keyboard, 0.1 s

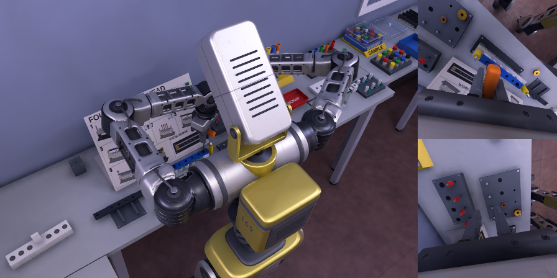R 183 1044 1051, 0 100 0, 56 0 -83, 26. L 18 1020 875, 0 100 -1, -52 -1 -86, 15. Base. Camera 1216, 2 76 65, 100 -3 0

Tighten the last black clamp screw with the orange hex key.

L> q1 x15
